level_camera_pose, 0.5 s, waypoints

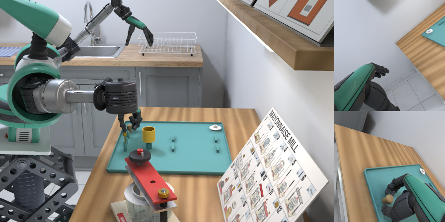R -153 611 1457, -1 100 1, 79 0 61, 26, tips 15 26 124, 24 68 125, 6 68 125, -10 40 66, -21 39 59. L -138 347 1896, -1 100 1, -100 -1 5, 96, tips 15 12 123, 21 -106 124, 4 -106 125, -13 -107 122, -28 -104 102. Base. Camera 640, 0 35 94, 100 0 0
R462653614499600501579500561026t500500500i500500500m500500500r500500500l500500500 L465587724499600501400499505096t500500500i500500500m500500500r500500500l500500500 B500500500

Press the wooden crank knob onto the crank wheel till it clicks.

R462653614499600501580500561021t500504500i500497500m500497500r500500499
